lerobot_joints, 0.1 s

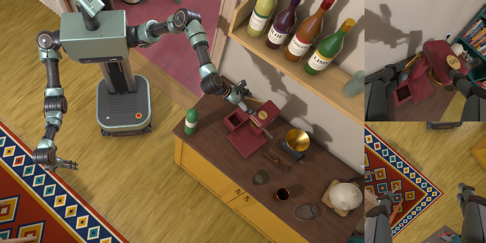R joints 58 0 57 0 -115 -90, 655 -240 840, 0 0 -100, 0 100 0, 126, tips 0 -75 146, 12 74 147, -12 74 147. L joints -18 140 75 -92 70 15, 518 697 1188, 15 80 -58, 96 3 29, 87, tips 0 58 145, 12 -48 147, -12 -44 147. Torso joints 564. Camera 1045 302 2383, -36 6 -93, 9 100 3
{"right_j1.pos": 57.8, "right_j2.pos": -0.1, "right_j3.pos": 57.3, "right_j4.pos": -0.1, "right_j5.pos": -115.2, "right_j6.pos": -90.0, "right_grip.pos": 100, "right_thumb_x.pos": 0.0, "right_thumb_y.pos": -74.9, "right_thumb_z.pos": 145.6, "right_index_x.pos": 11.5, "right_index_y.pos": 73.6, "right_index_z.pos": 146.7, "right_middle_x.pos": -11.5, "right_middle_y.pos": 73.6, "right_middle_z.pos": 146.7, "left_j1.pos": -18.4, "left_j2.pos": 140.0, "left_j3.pos": 75.3, "left_j4.pos": -92.3, "left_j5.pos": 69.9, "left_j6.pos": 14.6, "left_grip.pos": 69, "left_thumb_x.pos": 0.0, "left_thumb_y.pos": 58.2, "left_thumb_z.pos": 144.6, "left_index_x.pos": 11.5, "left_index_y.pos": -47.7, "left_index_z.pos": 146.5, "left_middle_x.pos": -11.5, "left_middle_y.pos": -44.0, "left_middle_z.pos": 146.6, "t1.pos": 564.0}

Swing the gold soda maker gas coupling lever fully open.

{"right_j1.pos": 58.2, "right_j2.pos": -0.3, "right_j3.pos": 56.7, "right_j4.pos": -0.4, "right_j5.pos": -115.1, "right_j6.pos": -89.9, "right_grip.pos": 100, "right_thumb_x.pos": 0.0, "right_thumb_y.pos": -74.9, "right_thumb_z.pos": 145.6, "right_index_x.pos": 11.5, "right_index_y.pos": 73.6, "right_index_z.pos": 146.8, "right_middle_x.pos": -11.5, "right_middle_y.pos": 73.6, "right_middle_z.pos": 146.8, "left_j1.pos": -21.0, "left_j2.pos": 139.8, "left_j3.pos": 73.7, "left_j4.pos": -90.0, "left_j5.pos": 70.5, "left_j6.pos": 10.8, "left_grip.pos": 75, "left_thumb_x.pos": 0.0, "left_thumb_y.pos": 49.2, "left_thumb_z.pos": 145.6, "left_index_x.pos": 11.5, "left_index_y.pos": -57.0, "left_index_z.pos": 145.6, "left_middle_x.pos": -11.5, "left_middle_y.pos": -64.4, "left_middle_z.pos": 143.6, "t1.pos": 562.8}
